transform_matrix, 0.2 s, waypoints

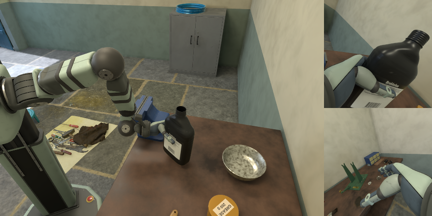R 476 -34 384, 29 85 -44, 94 -33 -1, 81, tips 13 -10 103, 18 89 104, 3 90 105, -11 90 102. L 284 654 124, 86 50 -10, 51 -86 4, 53, tips 14 9 103, 19 -57 107, 3 -58 104, -12 -57 103. Camera 755 417 644, -75 27 -60, 35 93 -2
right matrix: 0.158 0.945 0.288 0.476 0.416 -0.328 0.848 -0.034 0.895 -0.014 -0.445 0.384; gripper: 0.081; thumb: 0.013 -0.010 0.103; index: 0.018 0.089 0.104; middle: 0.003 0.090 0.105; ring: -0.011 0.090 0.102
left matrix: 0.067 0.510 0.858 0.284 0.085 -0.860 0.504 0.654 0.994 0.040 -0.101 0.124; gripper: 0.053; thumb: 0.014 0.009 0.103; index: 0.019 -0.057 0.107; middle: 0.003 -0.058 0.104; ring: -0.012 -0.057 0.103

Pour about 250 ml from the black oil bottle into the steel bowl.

right matrix: 0.157 0.945 0.288 0.477 0.415 -0.328 0.848 -0.034 0.896 -0.014 -0.444 0.384
left matrix: 0.064 0.389 0.919 0.311 0.152 -0.914 0.376 0.665 0.986 0.116 -0.118 0.125; gripper: 0.039; thumb: 0.013 -0.006 0.107; index: 0.017 -0.042 0.102; middle: 0.004 -0.044 0.098; ring: -0.010 -0.044 0.098
